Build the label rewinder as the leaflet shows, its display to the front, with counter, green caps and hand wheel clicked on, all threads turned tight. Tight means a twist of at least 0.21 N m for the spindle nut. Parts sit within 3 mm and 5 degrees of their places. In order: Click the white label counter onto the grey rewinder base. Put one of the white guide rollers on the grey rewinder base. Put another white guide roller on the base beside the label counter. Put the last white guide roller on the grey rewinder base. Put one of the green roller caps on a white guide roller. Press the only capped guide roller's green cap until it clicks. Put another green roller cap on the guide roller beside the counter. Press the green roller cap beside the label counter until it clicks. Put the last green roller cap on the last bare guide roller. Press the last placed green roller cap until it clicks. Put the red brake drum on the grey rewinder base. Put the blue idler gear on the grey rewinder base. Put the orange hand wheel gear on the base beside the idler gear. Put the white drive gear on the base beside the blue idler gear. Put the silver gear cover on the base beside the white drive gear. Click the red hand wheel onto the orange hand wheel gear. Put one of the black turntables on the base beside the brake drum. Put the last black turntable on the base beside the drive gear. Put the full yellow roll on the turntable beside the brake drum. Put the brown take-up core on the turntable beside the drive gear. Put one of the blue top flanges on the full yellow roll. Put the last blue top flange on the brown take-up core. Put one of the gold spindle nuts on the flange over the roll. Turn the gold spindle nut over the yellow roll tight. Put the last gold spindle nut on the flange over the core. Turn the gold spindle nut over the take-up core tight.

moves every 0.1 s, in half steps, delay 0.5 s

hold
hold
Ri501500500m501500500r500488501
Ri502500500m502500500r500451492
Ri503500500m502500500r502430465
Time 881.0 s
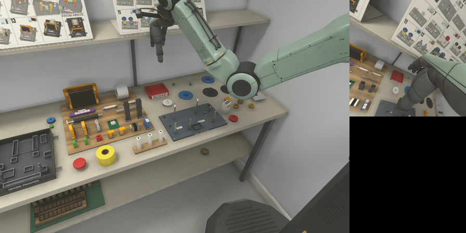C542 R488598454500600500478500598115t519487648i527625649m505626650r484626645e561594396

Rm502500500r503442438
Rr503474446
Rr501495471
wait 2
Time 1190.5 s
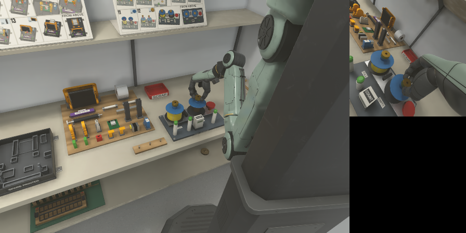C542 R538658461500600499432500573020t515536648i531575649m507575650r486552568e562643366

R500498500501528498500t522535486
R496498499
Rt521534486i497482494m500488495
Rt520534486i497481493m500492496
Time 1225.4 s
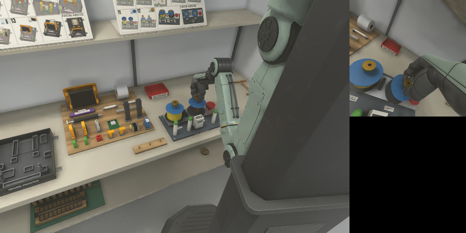C542 R538659460500600500475500597021t512535648i534571650m508577650r486552567e562644358

Rt506494500i498511499m500505500r500499506
Rt505497501i498507501r500499506
Rt503500501i499501501m500499500r500499506
Rr500498505
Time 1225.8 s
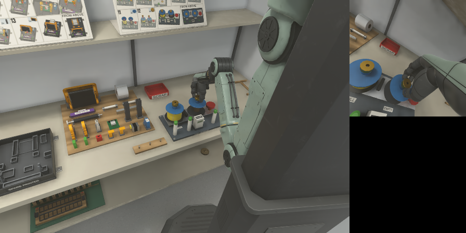C542 R538659461500600500476500597025t513533648i534574650m508578650r486552567e562644358

Rt501501500r500498504
Rr500499503
hold
hold
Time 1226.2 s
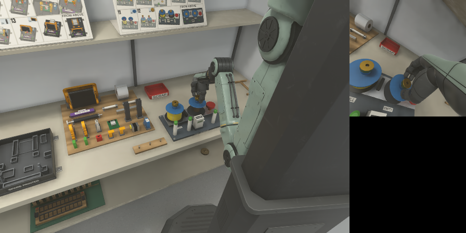C542 R538659461500600500476500597039t518527648i531585649m508585650r486551573e562644358

R506480499
R516458501t500499500i500502500m500502500
R538444504t500495500i500505500m500505500
R560440504t500492500i500508500m500508500
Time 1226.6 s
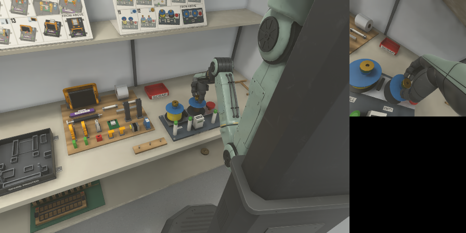C542 R538659461500600500476500597037t519528649i531584650m508584650r487548580e562644359

R569442506t500490500i500510500m500510500
R564452505t500489500i500511500m500511500
R551462503t500490500i500510500m500510500
R538472501
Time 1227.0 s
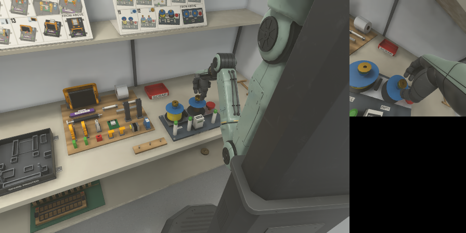C542 R542651461500600501476499597040t519527649i531586650m508586650r487548580e562644363

R525482502
R513490502
hold
hold
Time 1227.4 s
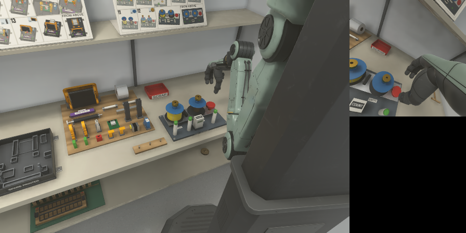C542 R556640462500600501476499597066t519514649i531599650m508599650r487548580e563643372

R500500500
hold
hold
hold
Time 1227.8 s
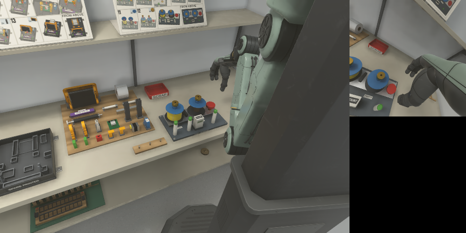C542 R559638462500600500476500597072t519511649i531602650m508602650r487548580e564642375

hold
hold
hold
hold
